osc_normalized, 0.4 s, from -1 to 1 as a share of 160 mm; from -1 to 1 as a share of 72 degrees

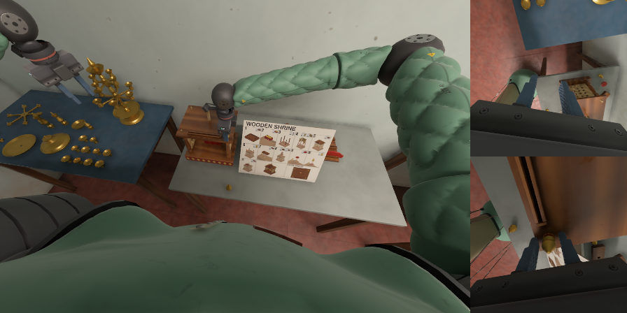R 571 124 1024, -1 -1 -100, 100 0 -1, 36. L 499 606 1232, 0 0 -100, 93 -38 0, 40. Base. Head 9 59. Camera 129 18 1590, 51 8 -86, 16 -99 0

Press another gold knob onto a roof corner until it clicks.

[0.063, -0.035, 0.350, -0.004, 0.013, -0.069, 0.34, -0.003, 0.001, 0.001, 0.000, 0.000, 0.000, 0.28, 0.000, 0.000, 0.000, 0.000, 0.000]
